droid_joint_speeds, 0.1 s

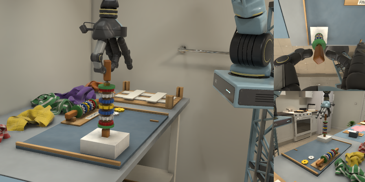R joints -50 23 -34 109 16 53 121, 610 233 1070, 0 0 -100, -37 -93 0, 38, tips 0 -32 157, 30 120 161, 0 30 160, -30 118 162. Torso joints 509. Camera 495 1294 1243, 1 -98 -22, -100 -2 4

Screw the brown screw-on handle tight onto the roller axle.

[0.29, -0.08, 0.36, 0.01, -0.21, -0.03, -1.49, 0.76, 0.000, 0.000, 0.000, 0.000, 0.011, -0.010, 0.000, 0.000, 0.000, 0.000, 0.013, -0.008, 0.000]
